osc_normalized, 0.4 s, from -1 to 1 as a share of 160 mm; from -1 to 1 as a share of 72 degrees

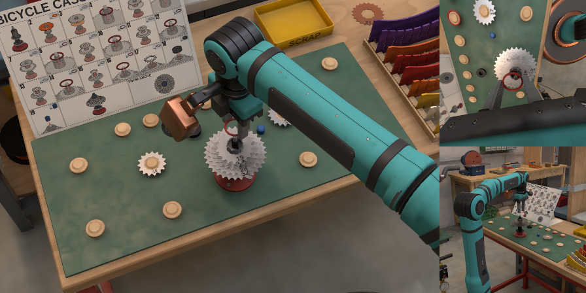R 493 241 182, 1 0 -100, -92 -39 0, 41. Camera -157 408 1143, 53 -11 -84, -24 -97 -2

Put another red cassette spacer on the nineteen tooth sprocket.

[-0.021, -0.001, -0.209, 0.000, 0.000, 0.000, 0.99]
